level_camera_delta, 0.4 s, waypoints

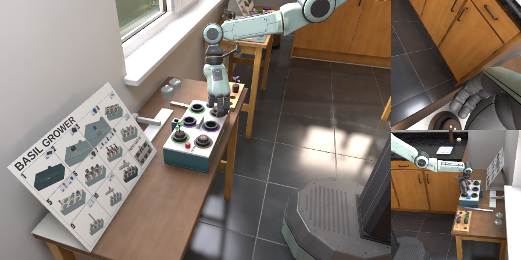R 86 616 972, -5 97 24, 15 24 -96, 51, tips 20 22 149, 31 93 150, 9 91 150, -13 49 79. Base. Camera 730, 0 60 80, 100 1 0

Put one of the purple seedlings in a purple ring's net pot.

R510460500500500500499t500500500i500498500m500500500r500500500 B500500499
